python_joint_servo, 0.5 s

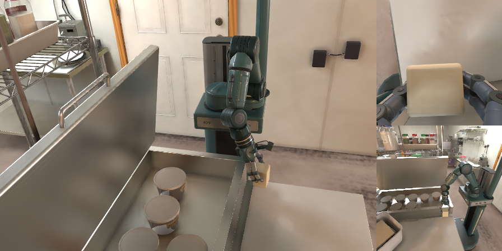R joints -70 76 25 124 43 38 -33, 401 198 1011, 7 41 -91, 99 -17 0, 49, tips 0 -35 122, 10 28 123, -10 28 123. Torso joints 777. Camera 1320 241 1776, -81 -25 -52, -25 96 -7
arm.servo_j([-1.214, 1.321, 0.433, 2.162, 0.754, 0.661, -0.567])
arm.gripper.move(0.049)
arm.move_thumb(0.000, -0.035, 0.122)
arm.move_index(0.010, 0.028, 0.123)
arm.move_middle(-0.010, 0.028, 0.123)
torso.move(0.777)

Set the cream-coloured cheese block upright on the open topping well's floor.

arm.servo_j([-1.161, 1.325, 0.131, 2.179, 0.608, 0.763, -0.063])
arm.gripper.move(0.034)
arm.move_thumb(0.000, -0.026, 0.121)
arm.move_index(0.010, 0.021, 0.122)
arm.move_middle(-0.010, 0.021, 0.122)
